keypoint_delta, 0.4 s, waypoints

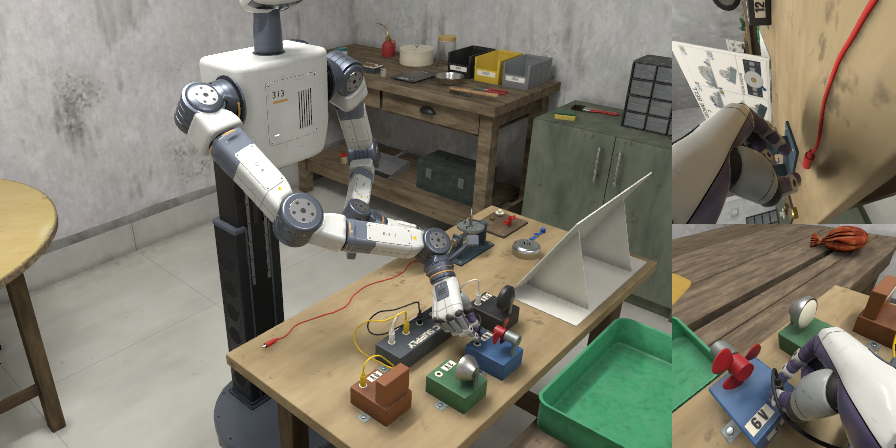R 295 866 1145, 58 78 -23, -36 -1 -93, 0, tips 16 36 125, 16 57 126, 6 45 63, -10 42 57, -22 41 51. L 219 901 1587, 58 61 53, -70 6 71, 12, tips 15 -28 124, 15 -65 126, 7 -44 74, -10 -40 66, -22 -39 59. Base. Camera 937, -1 46 89, 100 2 0

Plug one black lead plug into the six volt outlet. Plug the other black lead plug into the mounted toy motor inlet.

R501511505498502495495499487t502527489i505474488m500501499r500500500l500501500 L501500499496501504503500498t500500500i500500500m500500500r500500499l501500500 B500500500
